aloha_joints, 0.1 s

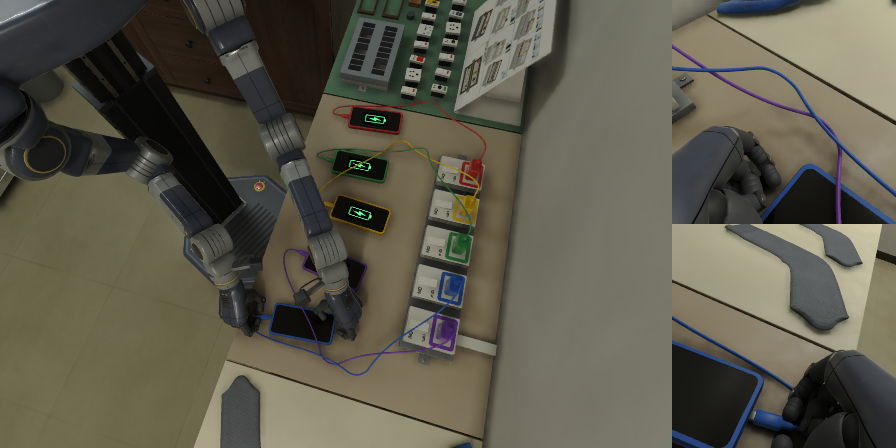R joints 76 -25 -73 100 -45 -54 69, 468 -172 -5, 34 21 -92, 51 -86 0, 4, tips 18 32 105, 18 60 106, 7 43 73, -10 40 65, -22 39 59. L joints -17 42 -14 48 15 -54 36, 611 -79 4, -14 -43 -89, -99 -1 16, 21, tips 16 -21 105, 17 -72 108, 6 -44 74, -10 -40 66, -21 -39 59. Torso joints 579. Base. Camera 708 -115 920, -26 25 -93, 75 66 -4
[-0.291, 0.734, -0.238, 0.837, 0.263, -0.934, 0.630, 0.22, 0.016, -0.021, 0.105, 0.017, -0.072, 0.108, 0.006, -0.044, 0.074, -0.010, -0.040, 0.066, -0.021, -0.039, 0.059, 1.331, -0.430, -1.282, 1.744, -0.784, -0.950, 1.197, 0.05, 0.018, 0.032, 0.105, 0.018, 0.060, 0.106, 0.007, 0.043, 0.073, -0.010, 0.040, 0.065, -0.022, 0.039, 0.059, 0.579, 0.000, 0.000, 0.000]

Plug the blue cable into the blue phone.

[-0.290, 0.726, -0.239, 0.812, 0.265, -0.911, 0.618, 0.20, 0.012, -0.024, 0.108, 0.016, -0.072, 0.108, 0.006, -0.044, 0.074, -0.010, -0.040, 0.065, -0.021, -0.038, 0.059, 1.325, -0.431, -1.273, 1.746, -0.784, -0.949, 1.197, 0.00, 0.021, 0.053, 0.094, 0.023, 0.040, 0.094, 0.007, 0.043, 0.071, -0.010, 0.040, 0.062, -0.021, 0.039, 0.056, 0.578, 0.000, 0.000, 0.000]
